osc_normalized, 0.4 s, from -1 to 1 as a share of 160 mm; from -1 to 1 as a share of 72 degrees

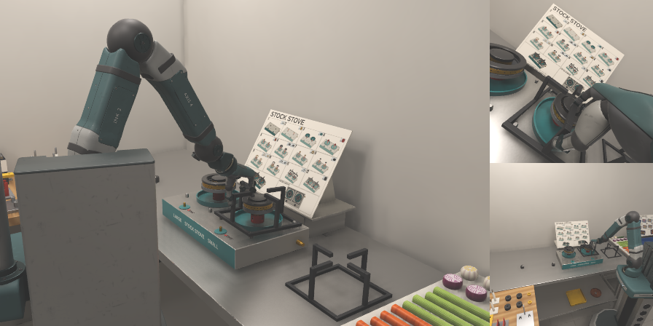R 297 -439 170, 20 -9 -98, 26 -96 14, 42, tips 16 8 124, 16 86 126, 6 45 63. Base. Camera -1014 14 695, 90 -32 -29, -33 -94 1

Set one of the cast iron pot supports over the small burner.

[0.000, 0.009, -0.029, -0.044, -0.015, 0.000, 0.41, -0.002, -0.037, 0.007, -0.004, 0.038, 0.007, 0.000, 0.000, 0.000, 0.000, 0.000, 0.000]
